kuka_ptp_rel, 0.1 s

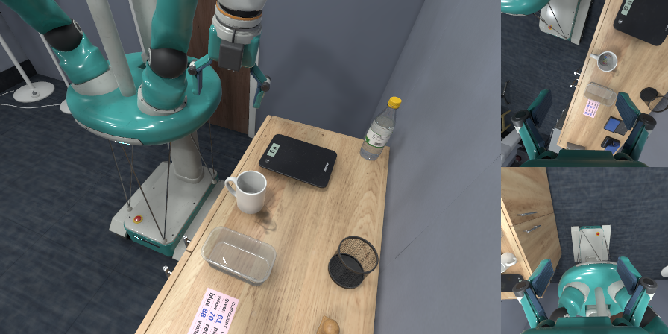R joints -43 44 52 -15 98 42, 461 71 366, 0 0 -100, 0 -100 0, 96. L joints 41 3 77 -9 97 -26, 292 500 354, -5 -18 -98, -28 95 -16, 96. Torso joints 542. Camera 670 692 635, -63 -24 -74, -38 92 3

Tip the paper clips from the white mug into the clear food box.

L: PTP_REL {A1 2.63, A2 1.55, A3 0.26, A4 1.68, A5 -0.33, A6 1.47}
